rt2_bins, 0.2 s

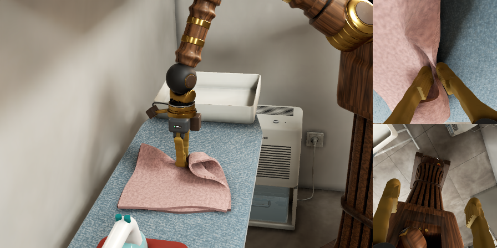R 365 14 1192, 0 0 -100, 0 -100 0, 100. L 171 648 897, -10 10 -99, 70 -70 -14, 7. Camera -731 1180 1566, 75 -46 -48, -54 -84 -4

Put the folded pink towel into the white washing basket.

0 128 128 128 128 128 128 0 146 109 137 130 131 128 244
